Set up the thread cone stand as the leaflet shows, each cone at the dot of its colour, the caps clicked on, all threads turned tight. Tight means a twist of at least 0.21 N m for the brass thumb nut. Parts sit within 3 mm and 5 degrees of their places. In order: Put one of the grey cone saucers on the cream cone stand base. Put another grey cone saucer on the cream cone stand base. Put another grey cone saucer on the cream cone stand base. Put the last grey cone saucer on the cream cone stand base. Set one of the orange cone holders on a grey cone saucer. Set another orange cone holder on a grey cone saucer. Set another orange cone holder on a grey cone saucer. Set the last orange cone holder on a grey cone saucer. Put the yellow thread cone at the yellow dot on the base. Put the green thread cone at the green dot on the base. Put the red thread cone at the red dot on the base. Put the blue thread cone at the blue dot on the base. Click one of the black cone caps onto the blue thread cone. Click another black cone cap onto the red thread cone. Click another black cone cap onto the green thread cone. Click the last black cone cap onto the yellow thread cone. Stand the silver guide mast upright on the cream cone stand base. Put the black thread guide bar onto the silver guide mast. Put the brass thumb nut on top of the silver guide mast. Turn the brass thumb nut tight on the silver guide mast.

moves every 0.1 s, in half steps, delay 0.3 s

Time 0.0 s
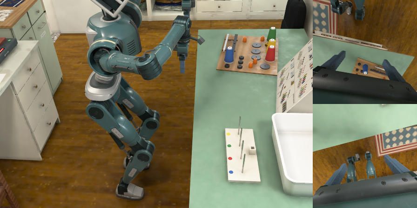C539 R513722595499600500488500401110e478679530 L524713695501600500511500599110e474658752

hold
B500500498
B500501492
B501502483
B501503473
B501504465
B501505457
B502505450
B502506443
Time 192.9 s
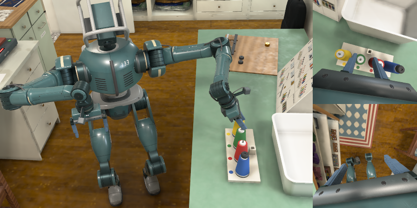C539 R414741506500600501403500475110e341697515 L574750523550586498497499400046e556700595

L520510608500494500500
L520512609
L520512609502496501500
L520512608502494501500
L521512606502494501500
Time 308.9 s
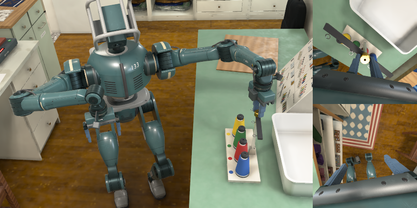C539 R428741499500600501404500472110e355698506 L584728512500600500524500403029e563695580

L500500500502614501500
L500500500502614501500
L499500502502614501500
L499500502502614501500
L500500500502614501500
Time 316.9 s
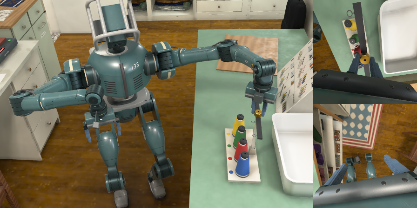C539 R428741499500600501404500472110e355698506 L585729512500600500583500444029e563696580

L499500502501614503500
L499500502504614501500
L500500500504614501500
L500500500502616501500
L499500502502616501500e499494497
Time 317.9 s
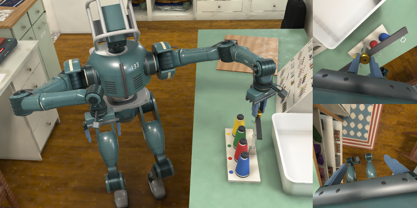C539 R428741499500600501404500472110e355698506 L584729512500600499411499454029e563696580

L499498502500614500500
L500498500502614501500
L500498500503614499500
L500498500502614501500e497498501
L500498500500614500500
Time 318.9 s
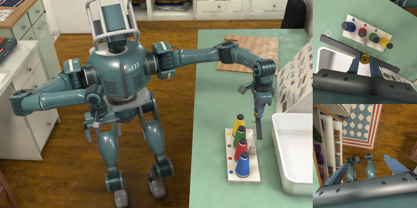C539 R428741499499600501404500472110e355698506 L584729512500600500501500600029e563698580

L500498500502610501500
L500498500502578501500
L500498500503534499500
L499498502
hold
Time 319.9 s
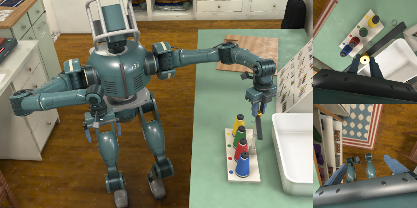C539 R428741499500600501404500472110e355698506 L584729512500600500589501546029e563698580

L500502500503496499500
L499500502501468498500
L500500500500430500500
L502500501498408499500
L500502500500404500500
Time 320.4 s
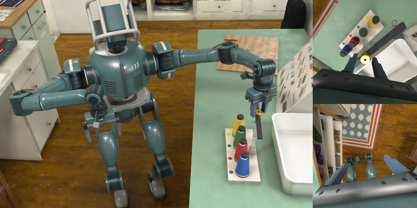C539 R428741499500600501404500472110e355698506 L584729512500600500587500549044e563698579

L500500500500402500500
L498500499500400500500e497492501
L500500500498402499500
L500500500499402497500
L500500500500404500500
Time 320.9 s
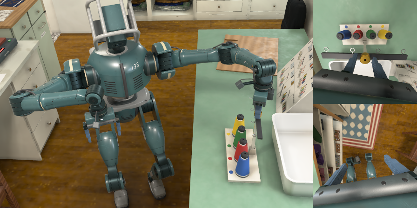C539 R428741499500600501404500472110e355698506 L584729512500600500523500597044e563698579

L500500500500402500500
L500500500500402500500
L499500502500404500500
L500500500500434500500
L500500500501472498500
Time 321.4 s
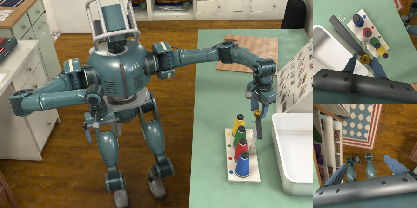C539 R428741499500600501404500472110e355698506 L584729512500600500439500579044e563697579

hold
L500500500498500499500
hold
hold
L500500500500500500460
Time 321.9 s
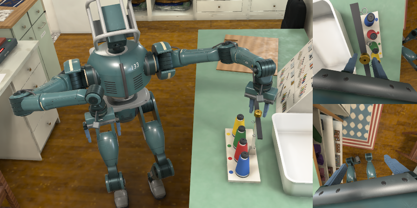C539 R428741499500600501404500472110e355698506 L584729512500600501414500550044e563697579

L500500500502500501460
L500500500502500501463
hold
L500500500500502500500
L500500500500520500500
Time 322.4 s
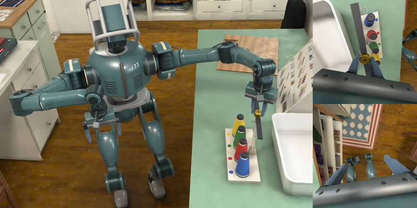C539 R428741499500600501404500472110e355698506 L584729512500600500414500550029e563698580

L500500500500544500500
L500500500500560500500
L500500500500564500500
L500500500500564500500e499494502
L500500500500564500500
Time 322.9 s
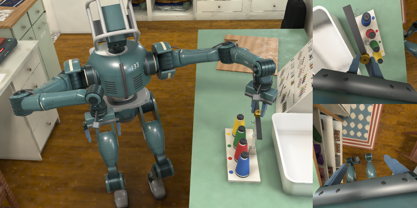C539 R428741499500600501404500472110e355698506 L584729512500600500426500567029e563698579

L500500500502558501500
L500500500502546501500
L500500500500534500500
L499500502499524502500
L500500500501514503500
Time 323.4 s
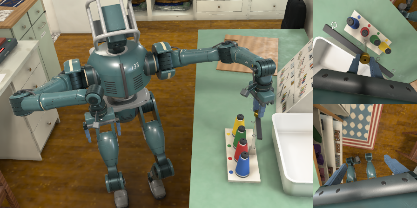C539 R428741499500600501404500472110e355698506 L584729512500600500472500596029e563697580

L500500500
hold
hold
L499500502500518500500
L500500500500536500500
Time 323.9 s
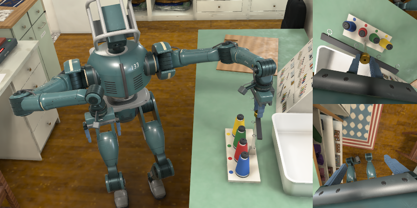C539 R428741499500600501404500472110e355698506 L584729512500600500487500599029e563698580

L500500500502528501500
L500500500502512501500
hold
hold
L500500500501510498500
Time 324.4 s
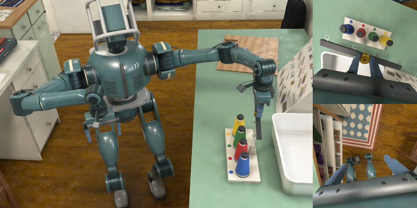C539 R428741499500600501404500472110e355698506 L584729512499600500503500600029e563698580

L500500500501518498500
L500500500500516500500
hold
hold
L500500500500492500500
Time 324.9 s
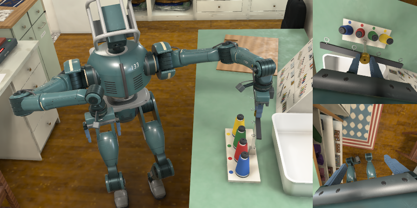C539 R428741499500600501404500472110e355698506 L584729512500600500511500599029e563698580

L500500500500484500500
hold
hold
hold
L500500500500498500532
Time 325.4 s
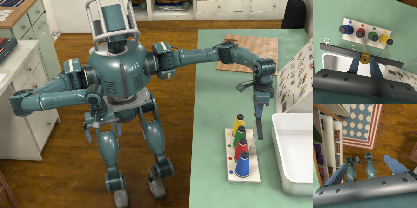C539 R428741499500600501404500472110e355698506 L584729512500600500505500600029e563698580

hold
hold
hold
hold
hold
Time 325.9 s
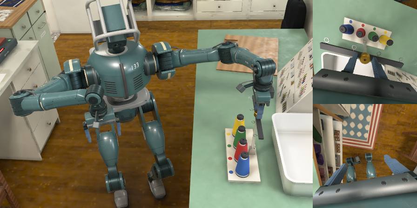C539 R428741499500600501404500472110e355698506 L584729512500600500504500600048e563698580

L500490500
L500474500
L493452506
L483436517e491466507
L469432531e493454530
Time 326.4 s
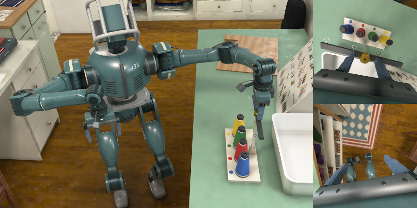C539 R428741499499600501404500472110e355698506 L584727512500600500504500600061e563698579

L454444549e502458554
L446458559e506468566
L446464561e504474563
L451470552502500501500e502484552
L462478539e500488534
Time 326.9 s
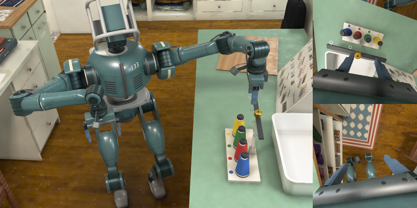C539 R428741499500600501404500472110e355698506 L577712520500600499505501600061e562689585

L479488522e499492521
L492494510
hold
hold
hold
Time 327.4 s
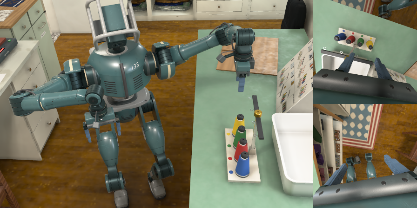C539 R428741499500600501404500472110e355698506 L567706530500600500505500600061e562684597

hold
hold
hold
hold
hold
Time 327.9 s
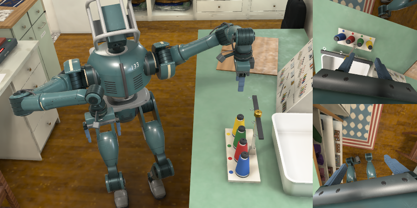C539 R428741499500600501404500472110e355698506 L567706530500600500505500600061e562684597

hold
hold
hold
hold
hold
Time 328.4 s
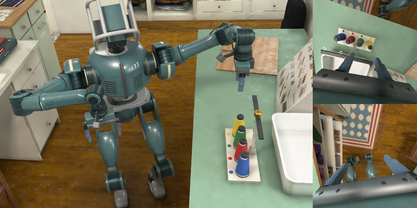C539 R428741499500600501404500472110e355698506 L567706530500600500505500600061e562684597

done
